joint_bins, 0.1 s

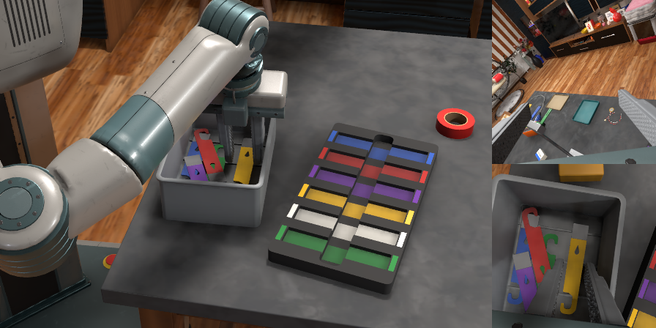R joints 70 -11 -77 99 -100 95 -29, 364 246 35, -19 20 -96, 71 70 0, 31. L joints 35 85 23 141 -103 85 22, 472 441 449, 94 1 -34, -15 -89 -43, 128. Torso joints 609. Camera 1078 -298 738, -62 47 -63, 62 79 -1

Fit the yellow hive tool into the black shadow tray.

127 128 127 128 127 127 128 62 128 128 128 128 128 128 128 255 128
